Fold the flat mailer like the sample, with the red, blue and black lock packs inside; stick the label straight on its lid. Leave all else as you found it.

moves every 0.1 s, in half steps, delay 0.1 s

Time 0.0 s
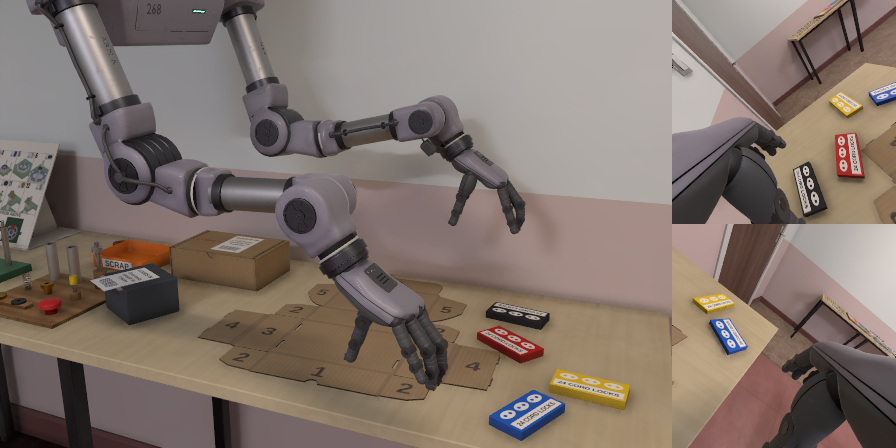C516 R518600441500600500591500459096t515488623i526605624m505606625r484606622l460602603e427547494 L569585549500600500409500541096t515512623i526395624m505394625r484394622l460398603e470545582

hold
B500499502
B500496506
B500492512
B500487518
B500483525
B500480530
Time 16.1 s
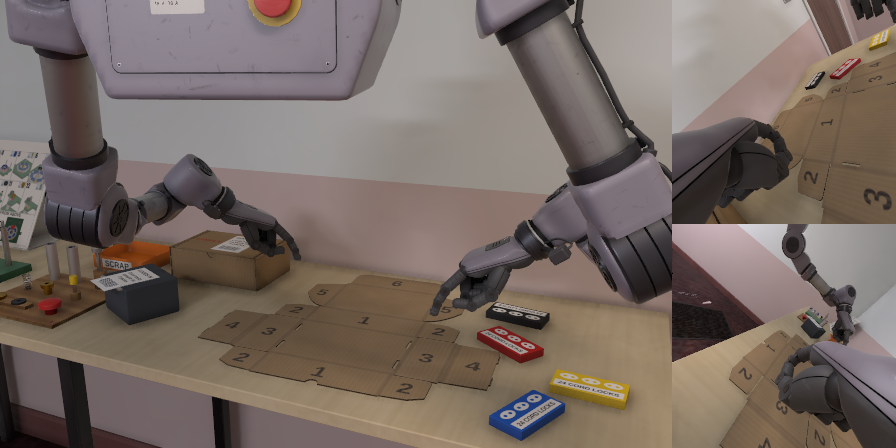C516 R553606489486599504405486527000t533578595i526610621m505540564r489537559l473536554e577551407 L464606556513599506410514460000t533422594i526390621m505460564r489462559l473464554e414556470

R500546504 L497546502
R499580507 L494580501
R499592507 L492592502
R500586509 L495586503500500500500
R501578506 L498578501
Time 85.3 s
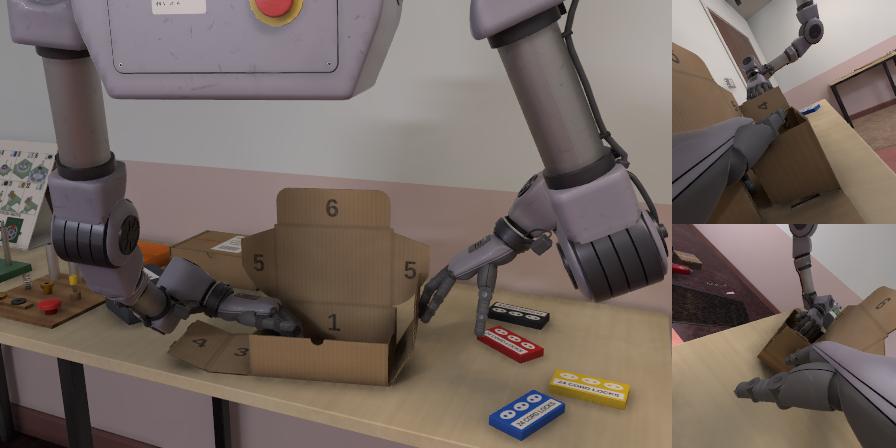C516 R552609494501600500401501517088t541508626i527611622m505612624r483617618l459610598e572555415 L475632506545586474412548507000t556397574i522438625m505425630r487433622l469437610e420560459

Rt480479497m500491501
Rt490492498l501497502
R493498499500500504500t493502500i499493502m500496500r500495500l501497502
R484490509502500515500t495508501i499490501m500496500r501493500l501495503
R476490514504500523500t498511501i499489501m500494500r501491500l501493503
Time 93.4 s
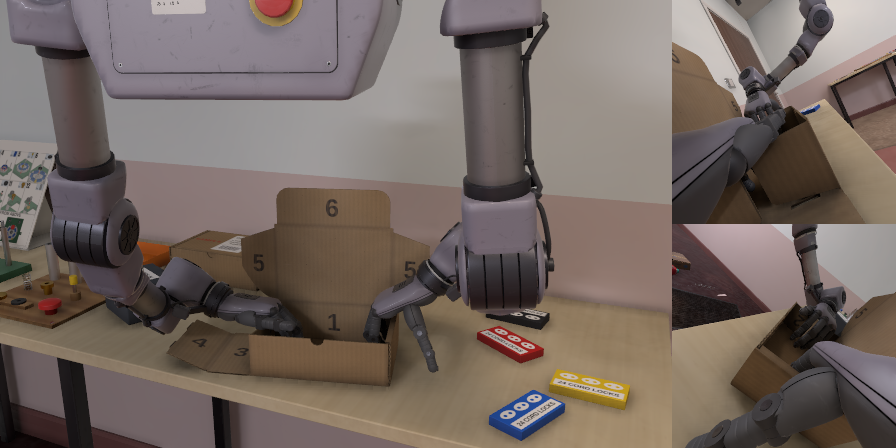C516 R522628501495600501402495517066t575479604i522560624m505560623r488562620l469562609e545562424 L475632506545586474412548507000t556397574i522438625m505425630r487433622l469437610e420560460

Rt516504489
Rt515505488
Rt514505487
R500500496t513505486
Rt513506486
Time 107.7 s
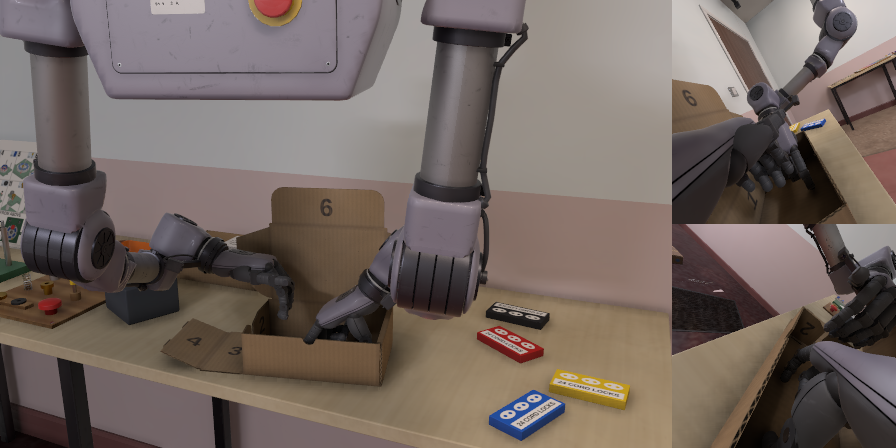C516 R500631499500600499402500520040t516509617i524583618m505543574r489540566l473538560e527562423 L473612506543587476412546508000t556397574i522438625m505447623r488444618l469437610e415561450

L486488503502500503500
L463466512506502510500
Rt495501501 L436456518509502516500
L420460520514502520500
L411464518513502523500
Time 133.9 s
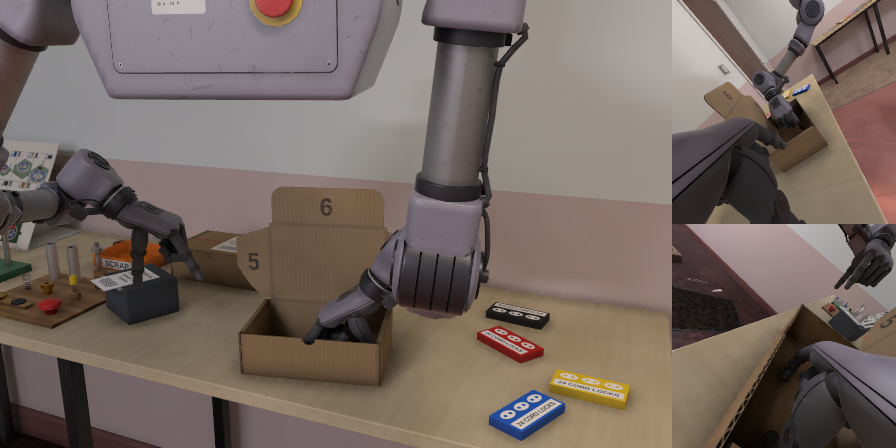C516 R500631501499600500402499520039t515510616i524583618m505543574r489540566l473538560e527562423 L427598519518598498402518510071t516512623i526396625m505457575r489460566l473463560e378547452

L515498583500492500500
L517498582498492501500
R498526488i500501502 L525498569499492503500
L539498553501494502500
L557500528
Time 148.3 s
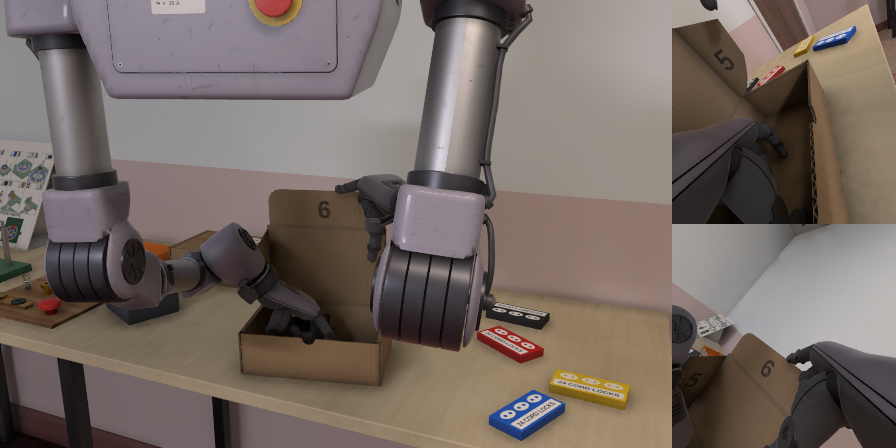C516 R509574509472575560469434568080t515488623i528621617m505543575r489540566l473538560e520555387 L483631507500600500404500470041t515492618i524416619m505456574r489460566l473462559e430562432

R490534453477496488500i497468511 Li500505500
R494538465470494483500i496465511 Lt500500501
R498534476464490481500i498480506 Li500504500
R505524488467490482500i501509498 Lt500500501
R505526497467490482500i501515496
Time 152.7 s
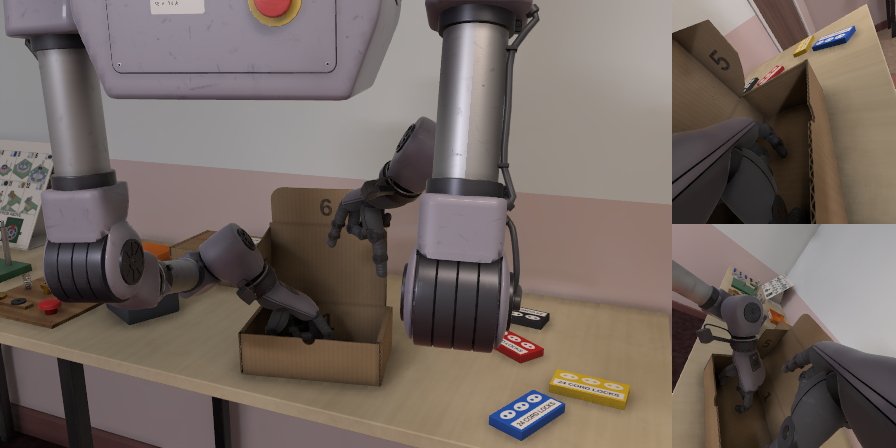C516 R508580492491599513445484582072t515488623i526605625m505543575r489540566l473538560e527557391 L482631507499600500404499470040t515491618i524416619m505456574r489460566l473462559e429562432

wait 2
Lt500504501
Li500495502
hold
Lt500504502
hold
Li501494501
hold
Li501493501
hold
Lt501505501
L498526488
hold
Li501492500
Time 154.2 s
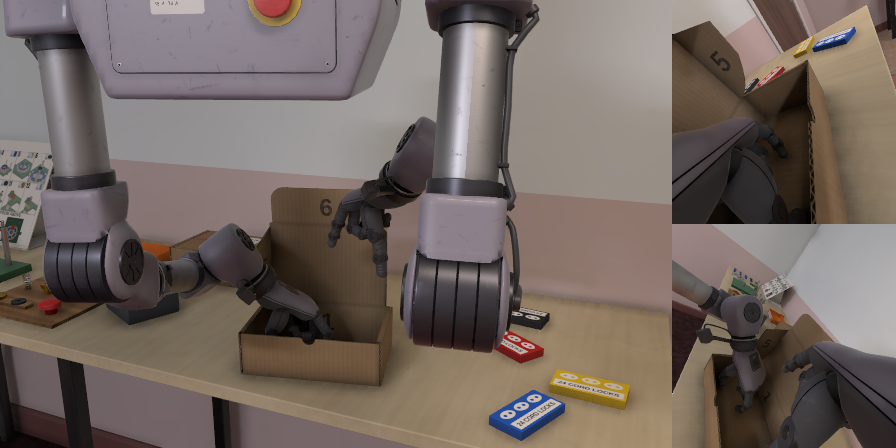C516 R508580492491599513445484582072t515488623i526605625m505543575r489540566l473538560e527557391 L482631507500600500404500471040t515492618i524416619m505456574r489460566l473462559e429562432

hold
Lt500505502
hold
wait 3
R504476500511504507500
R507450505524510514500 Li500495502
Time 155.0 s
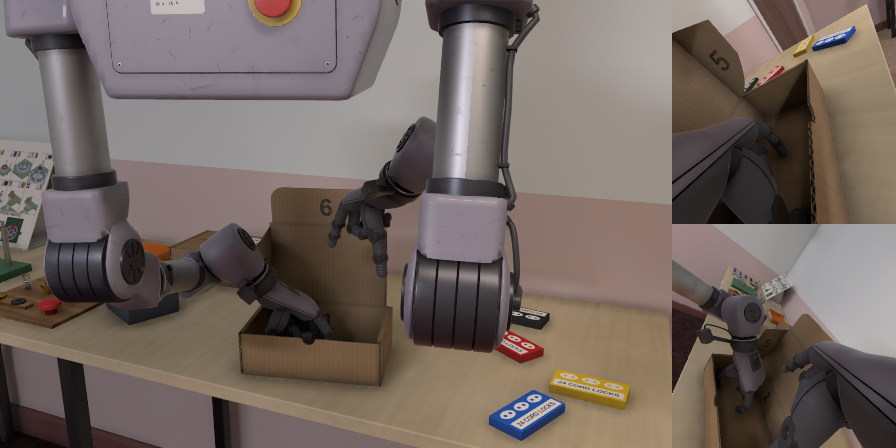C516 R508580492490598514445483582072t515488623i526605625m505543575r489540566l473538560e529557390 L482631507499600500404499471041t515492618i524414619m505456574r489460566l473462559e430562432

R510442510528514516500 Lt500506502
R506446519528514516500
R505454536528512516500
R505464557529510515500
R506478575526508513500
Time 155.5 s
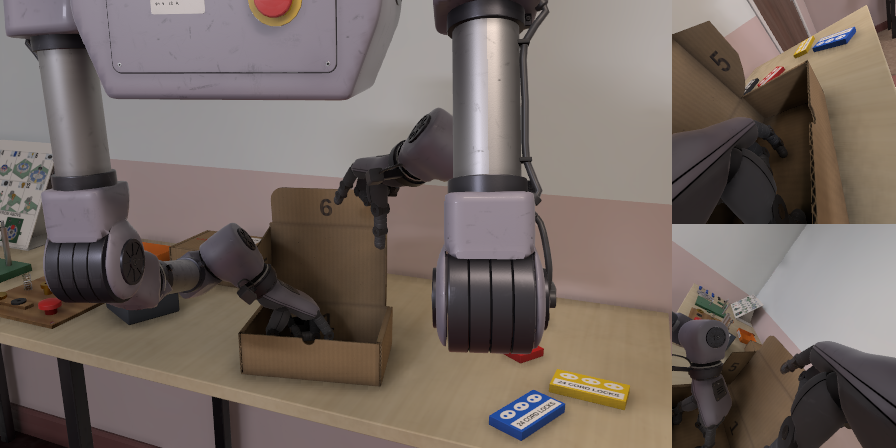C516 R509565500479589540459455579072t515488623i526605625m505543575r489540566l473538560e533557388 L483631507500600500404500471041t515492618i524415620m505456574r489460566l473462559e429562432

R506490584522506511500
R507506581516504507500 Li500495500
R505520570512502505500
R504534544508502502500 Lt500505501
R502544520506502503500
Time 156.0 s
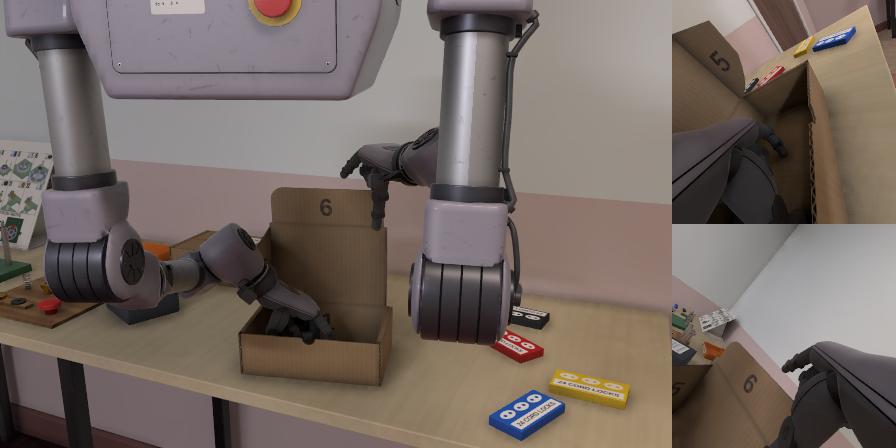C516 R511565522474580555466439572072t515488623i526605625m505543575r489540566l473538560e529561402 L483631507500600500404500471041t515492618i524415619m505456574r489460566l473462559e430562432

R500552500
R498552492503500501500
R495536475
R489530456m500500499
R485520442i499494502 Lt500503501
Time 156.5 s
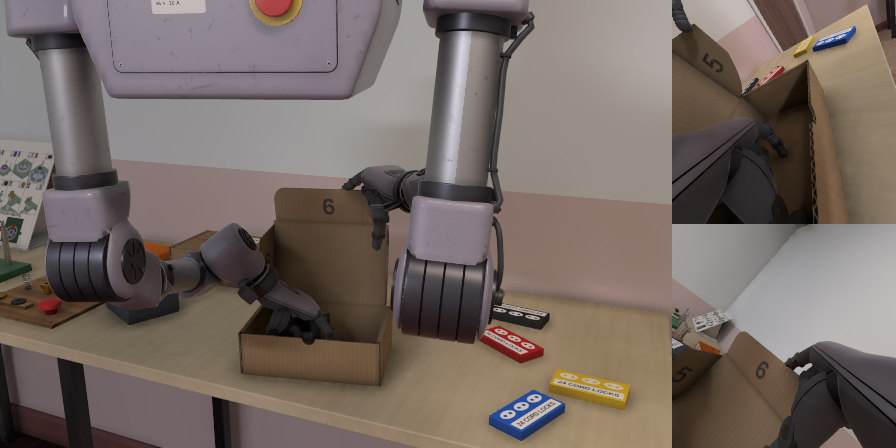C516 R511574521474577558467436569074t515488623i526610623m505543575r489541568l473538560e524559397 L483631507500600500404500471042t515493618i524415619m505456574r489460566l473462559e430562432

R484514435r500499498
R484512431i499493502r500499498 Li500496501
R485514437i499493502 Lt500503502
R490512458i499494502
Ri499494502
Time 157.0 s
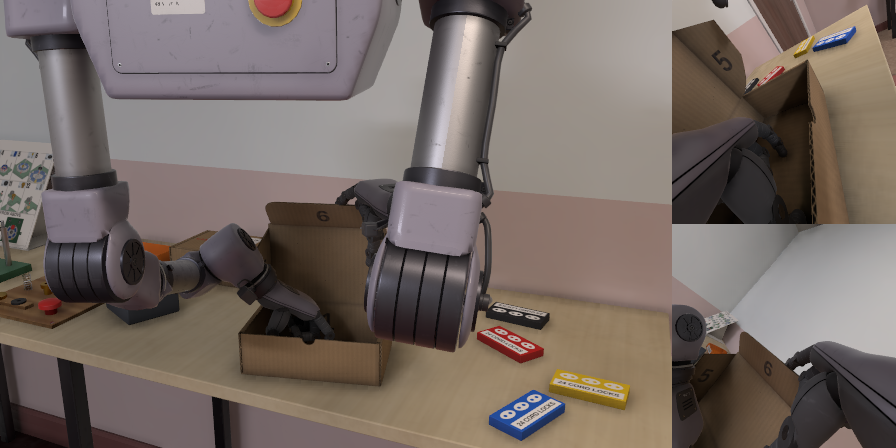C516 R508576505473577558468436570072t515488623i526606624m505543574r489540565l473538560e518553383 L483631507500600500404500470042t515492618i524414619m505456574r489460566l473462559e430562432

Rm500500501
R498506497
Li500497502
Ri499494501
Ri499492502m500501500r500500501 Li500498501
Ri499491502
Ri499490503 Lt500503501
Ri499488503r500501501
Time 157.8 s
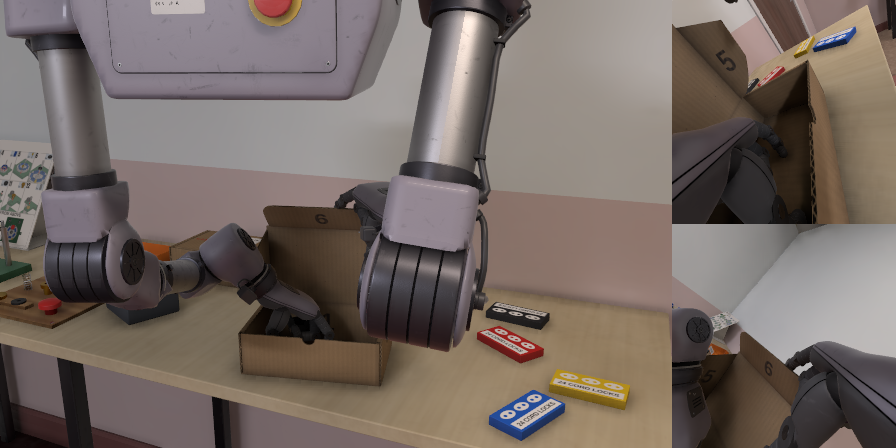C516 R507576505473577558468436570072t515488623i526604624m505544574r489539566l473538560e518553383 L483631507500600500404500470042t515492618i524415620m505456574r489460566l473462559e430562432

Ri499487503m500500501
Ri499487503
Li500498501
hold
Lt500502502
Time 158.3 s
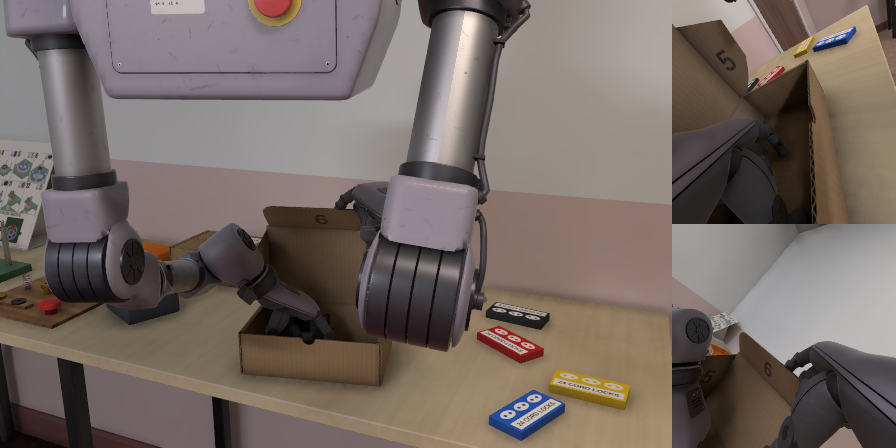C516 R507576505473577558468436570070t515488623i526602625m505544575r489540566l473538560e517553383 L483631507500600500404500470042t515492618i524415619m505456574r489460566l473462559e430562432

Lt500502501
Li500499500
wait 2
Li500500501
hold
R499510489494498497500 Li500501501
R496516481484498493500
R498522480475496489500
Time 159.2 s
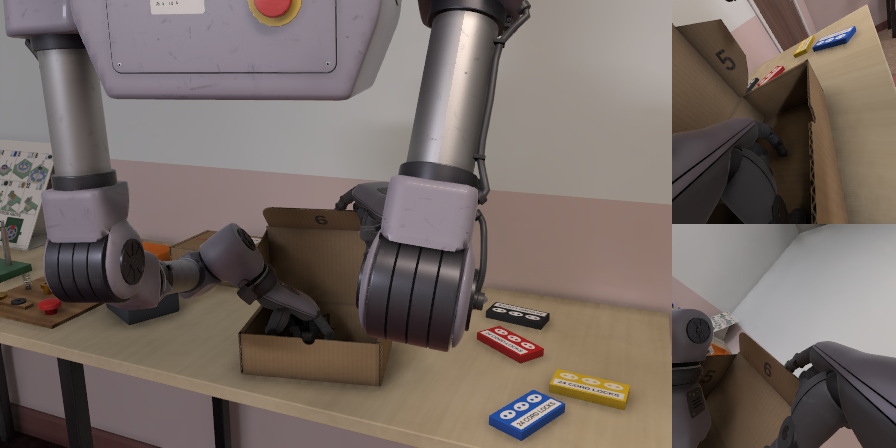C516 R507577504474578556467438571070t515487623i525601625m505543574r489540566l473538560e518553382 L483631507500600500404500470042t515492618i524414619m505456574r489460566l473462559e430562432

R502524483473492488500m500501500 Lt500502502i500501501
R503526489471490485500
R504528495468490484500
R506526503467490482500m500499500 Li500501501
R508526509469492481500 Li500502501
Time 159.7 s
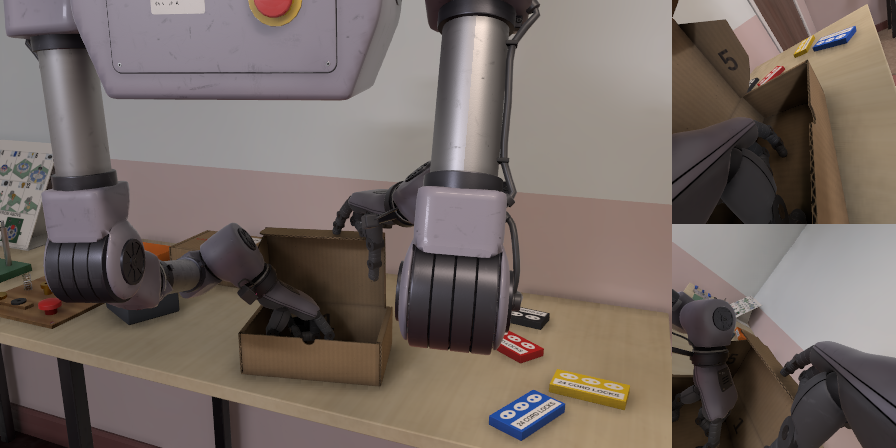C516 R508582501480592535455460580068t515487623i525597626m505544574r489540567l473538560e528557389 L483631507500600500405500470042t515492618i524415619m505456574r489460566l473462559e430562432

R510524517470492483500
R510522522472492484500 Lt500502501
R512518525478492485500
R508512523485494490500
R503500498
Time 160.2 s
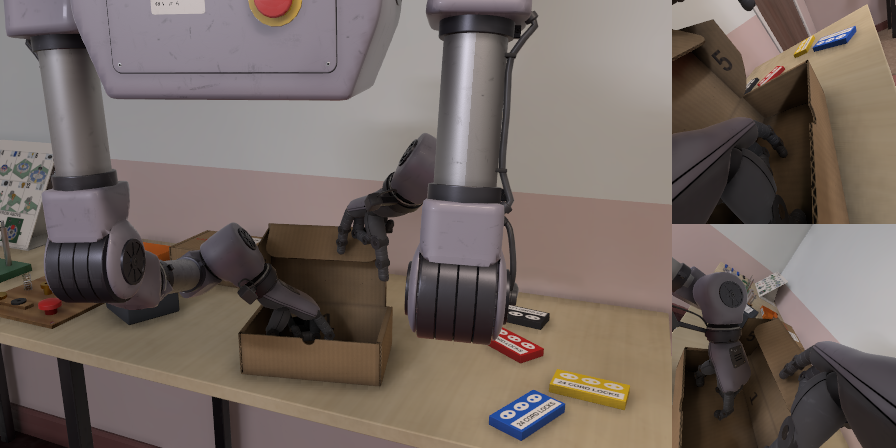C516 R510587506491599513445484582066t515487623i525593627m505543574r489540567l473538560e530561405 L483631507500600500404500470042t515492618i524415620m505456574r489460566l473462559e430562432

R494482457500500500500i500499500
R487472429502500503500
R485470421i500501500 Li500502500
R489476440
R496490472500500500500i501509498 Lt500501500
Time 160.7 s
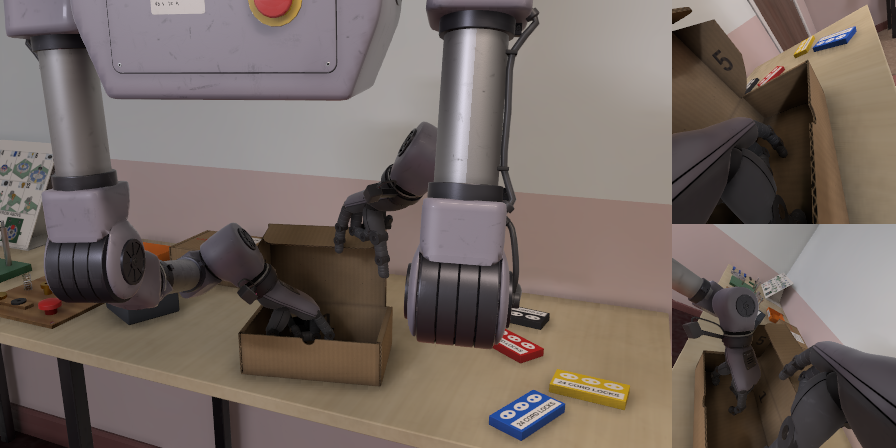C516 R508581494491599513444484582066t515487623i525593627m505543574r489540567l473538560e527558392 L483631507500600500404500470042t515492618i524415619m505456574r489460566l473462559e430562432

R499498494i501511498
Ri501510498
Li500503501
hold
hold
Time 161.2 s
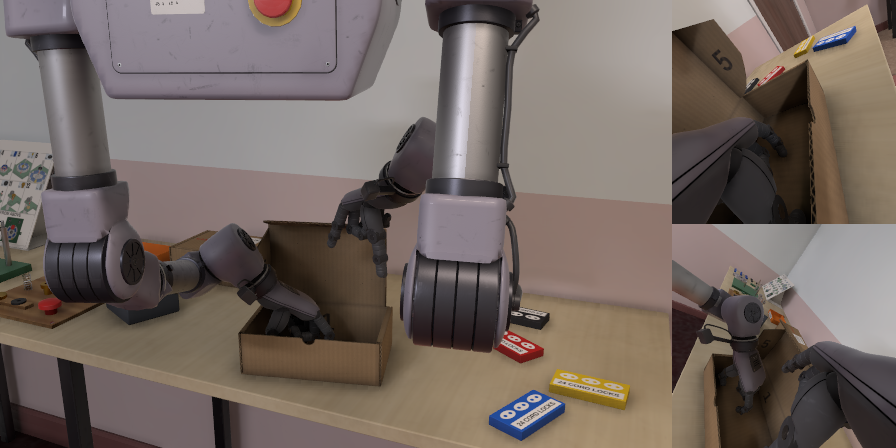C516 R508580492491599513444484581071t515487623i526604625m505543574r489540567l473538560e527558391 L483631507500600500404500470042t515492618i524415619m505456574r489460566l473462559e430562432

R502500495
Li500504501
R500502496 Lt501500502
hold
hold
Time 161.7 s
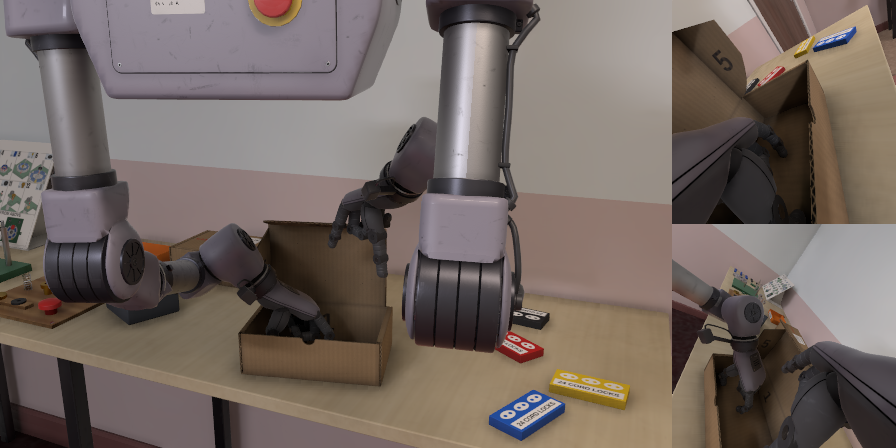C516 R508580492491599513444484581071t515488623i526604625m505543574r489540567l473538560e528557391 L483631507500600500404500470042t515492618i524415619m505456574r489460566l473462559e429562432

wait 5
Li500504500
hold
hold
hold
Li499505500
hold
Lt501500500
hold
hold
Lt500500501i499505501
hold
hold
R534524487504496502500
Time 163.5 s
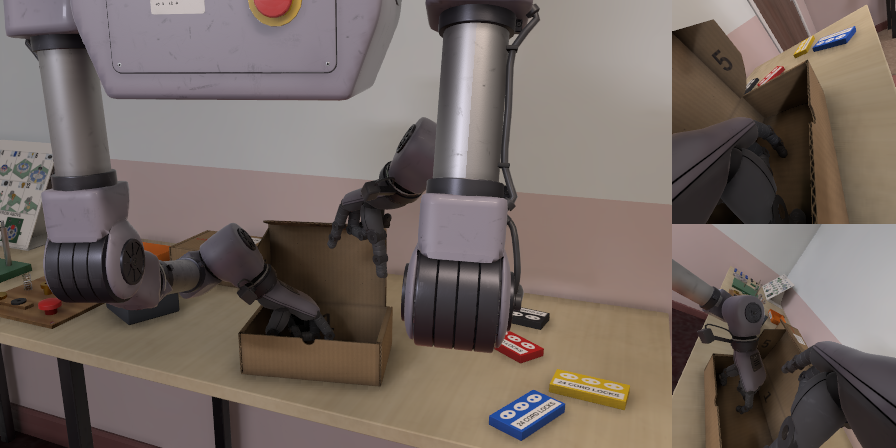C516 R508580492491599513444484581071t515488623i526604625m505543574r489540567l473538560e527557391 L483631507500600500404500470041t515492618i524415619m505456574r489460566l473462559e430562432

R566548479508490507500
R586560474509488508500
R583560480509488508500
R579556494509486508500
R578554508512484509500
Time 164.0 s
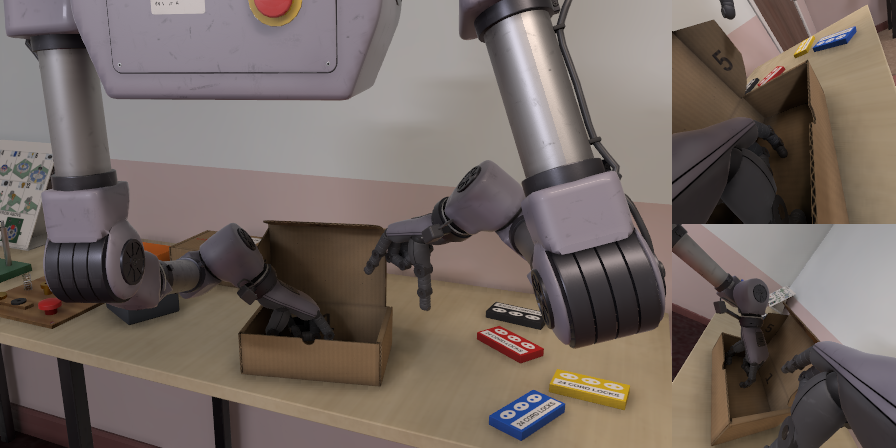C516 R525593488483597519438474574071t515488623i526604625m505543574r489540567l473538560e556553384 L483631507500600500405500470041t515492618i524415619m505456574r489460566l473462559e429562432

R562544536511488507500
R542534554506492503500
R505518550503498501500
R475510528500506500500
R449506508500516500500 Lt501499500
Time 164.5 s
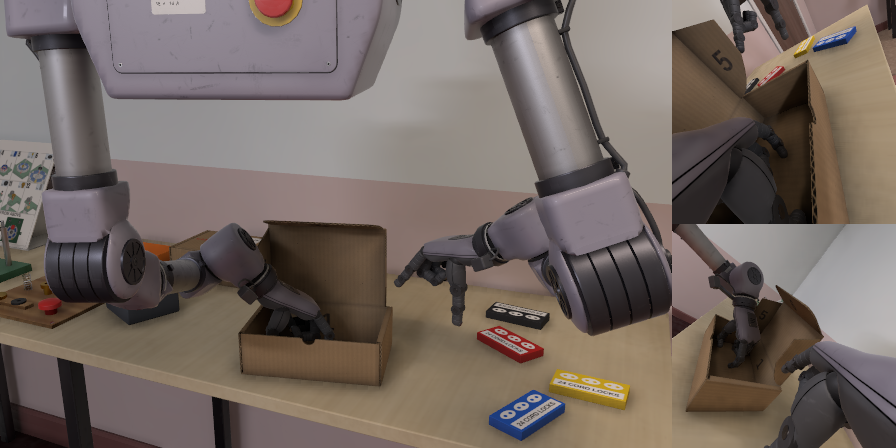C516 R534602499477594524435467568071t515488623i526604625m505543574r489540567l473538560e561555395 L483631507500600500404500470041t515492618i524416619m505456574r489460566l473462559e430562432

R437500499500524500500
R437498503500528500500
R445496517500528500500
R458494531500526500500i500502499 Lt501499501
R472496539500520500500i500503499
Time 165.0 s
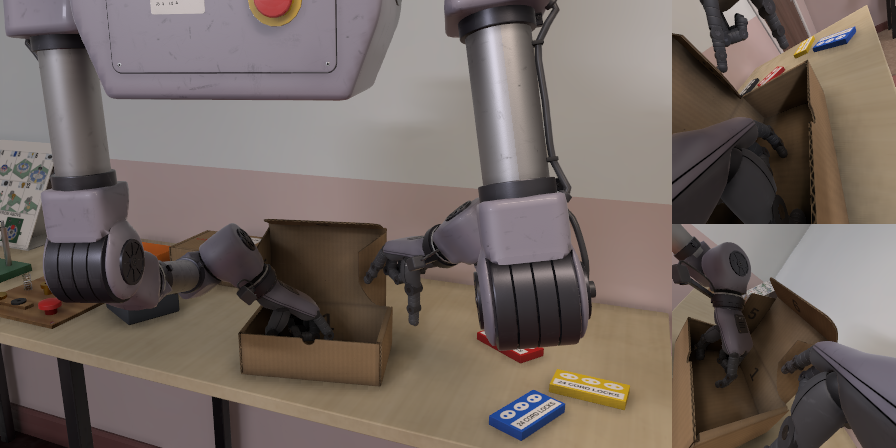C516 R520602504483594529453467582070t515488623i526602625m505543574r489540567l473538560e541558392 L483631507500600500404500470041t515492618i524415619m505456574r489460566l473462559e429562432

R482498542 Li500505500
R491502542i500505498
R497504539500500500500i500505498
R499508531
R500508521i501506497
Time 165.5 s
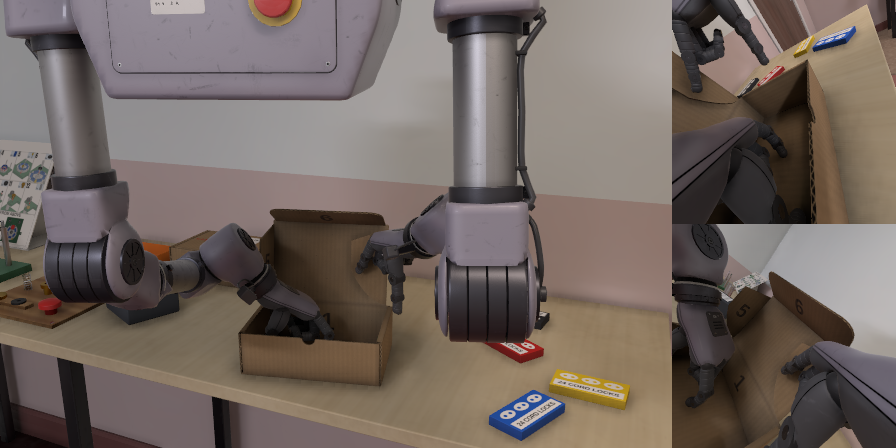C516 R518602514485594530457467584070t515488623i526602626m505543574r489540567l473538560e536561400 L482631507500600500404500470041t515492618i524415619m505456574r489460566l473462559e430562432

R502506515i501507497
hold
R500504496i501508497
R500500459i501509496
R501494424499496498500
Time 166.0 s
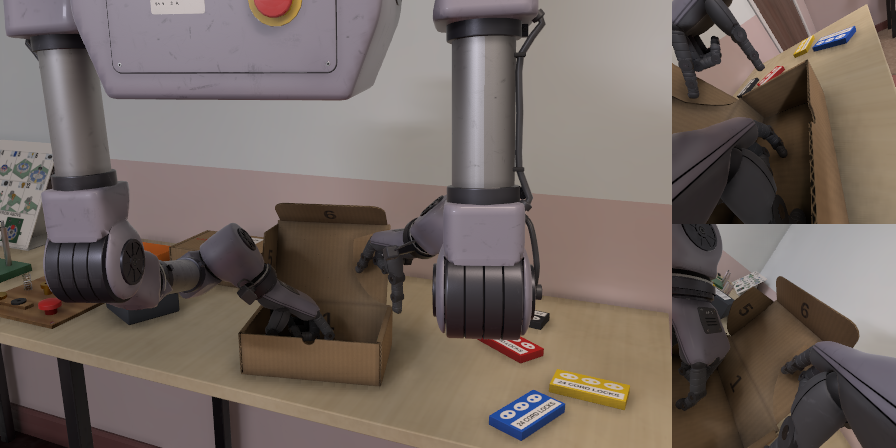C516 R518602516484594530457466584071t515488623i526603625m505543574r489540567l473538560e536561404 L482631507500600500404500470041t515492618i524415619m505456574r489460566l473462559e430562432

R512496411499488498500i501507497
R524498417497480499500
R536498422491474496500
R539496427489474493500i500501499
R526496453493484495500i500498500
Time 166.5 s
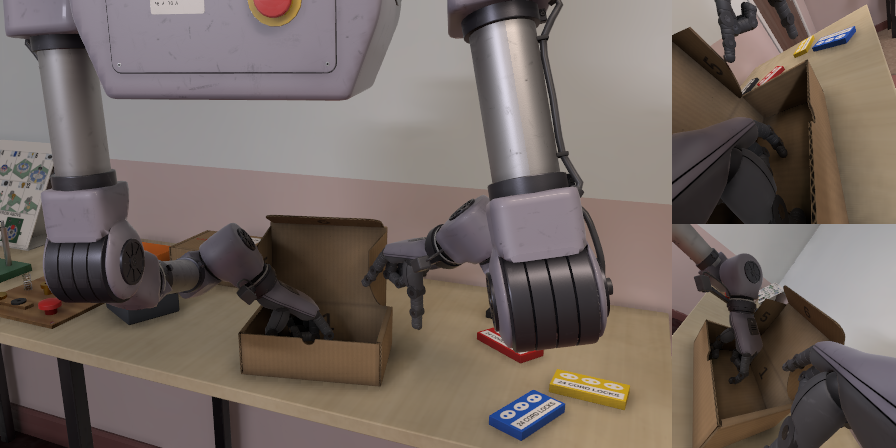C516 R524601493483596523442472576073t515488623i526607624m505543574r489540567l473538560e551555386 L482631507500600500404500471041t515492618i524415619m505456574r489460566l473462559e429562432

R511500478
R500500496498498501500i500501500
hold
R501502497
hold
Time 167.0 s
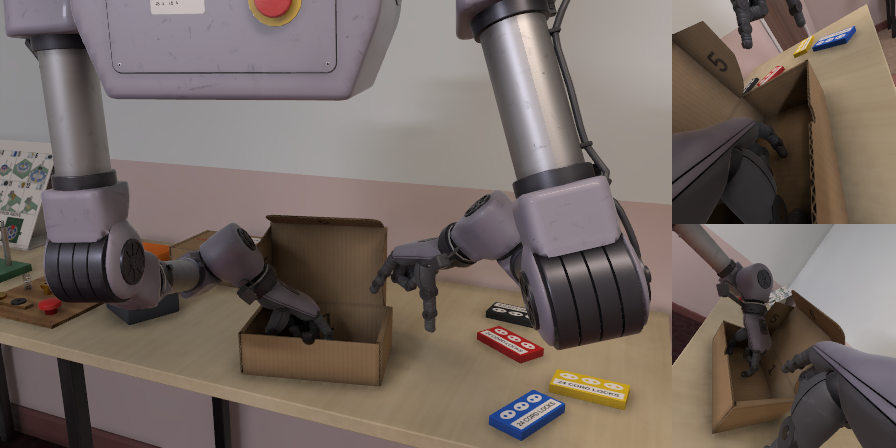C516 R525601490483596521439473575072t515488623i526605625m505543574r489540567l473538560e554554385 L482631507500600500404500471041t515492618i524415619m505456574r489460566l473462559e430562432

hold
Lt500500501
hold
hold
hold
hold
hold
Li499505501
hold
hold
Li500504501
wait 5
Li500503500
R499494494497500499500 L495516487t501500500
R496472481492502493500 L495480482
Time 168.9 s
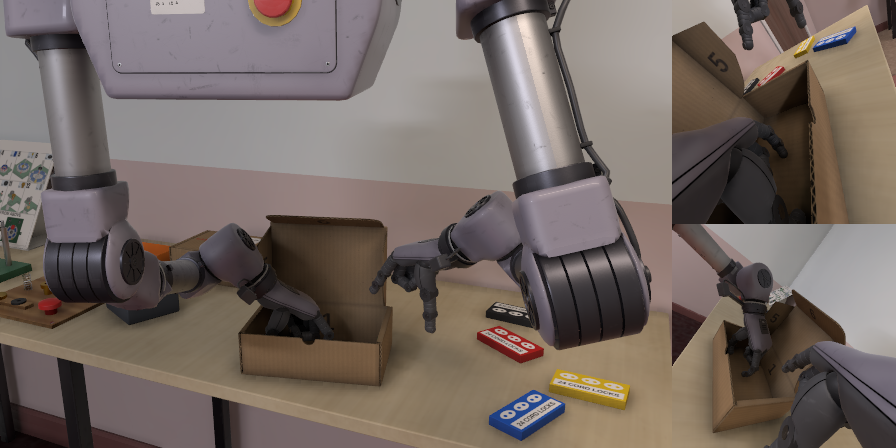C516 R525601490483596520439473575072t515488623i526605625m505543574r489540567l473538560e554554385 L482631507500600500404500470041t515492618i524416619m505456574r489460566l473462559e429562432

R491448468486502487500 L493436479
R488438463483502487500 L495404482500502500500i500499500
R491438468484504488500 L490406483t499500500i500497500
R494444469484502488500 L480420468498500501500
R496454465484502488500 L466436448
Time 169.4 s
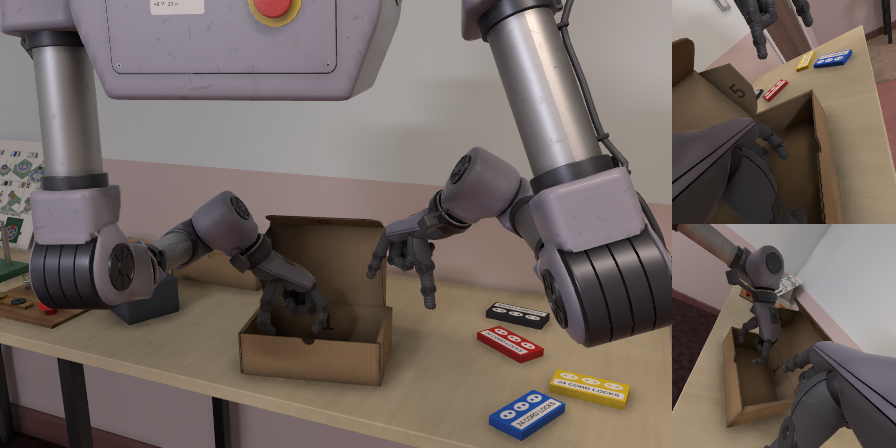C516 R524588483493599510439488578072t515488623i526605625m505543574r489540567l473538560e559551383 L481614503500600500404500472040t516492618i524417620m505456574r489460566l473462559e428562425

R507472468488500491500 L449452442
R519488473490500494500 L436460449
R535510476494498497500 L421462466497498499500
R545528479496498498500 L412462487500496500500
R553540479 L413458501
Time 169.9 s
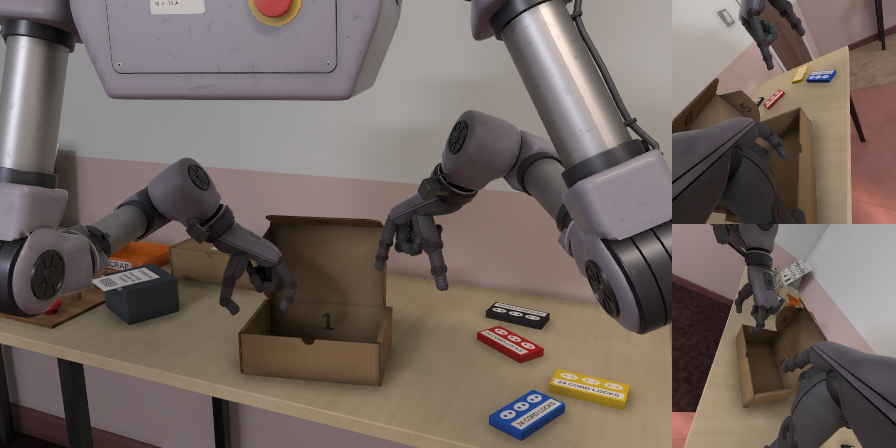C516 R529583473500600499439501579072t515488623i526605625m505543574r489540567l473538560e574544382 L464599490500600499405499470041t515492618i524416620m505456574r489460566l473462559e401556416

R555542480500498500500 L423454507503500498500
R557544479 L451446514509506495500
R556544482500498500500 L482436522515512494500
R558546481 L509426527523518492500
R556546482502498499500 L521422529526520490500
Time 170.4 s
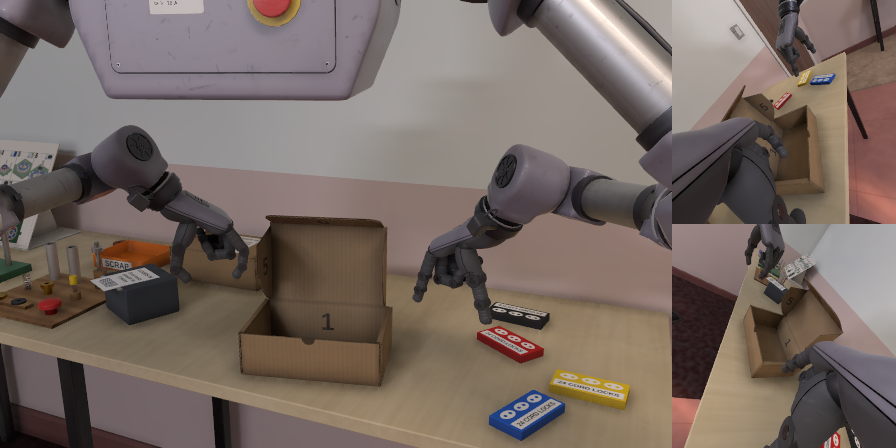C516 R542593469500600499437501578072t515488623i526605625m505543574r489540567l473538560e587532379 L451586493503600506404504474041t515492618i524416620m505456574r489460566l473462559e378547424

R555546480 L526420529526522490500
R557546479499496498500 L528418530526522490500
R556544482 L528422530526522490500
R555544480500498500500 L527420531528522489500
R554544478500498500500 L527422531528522489500
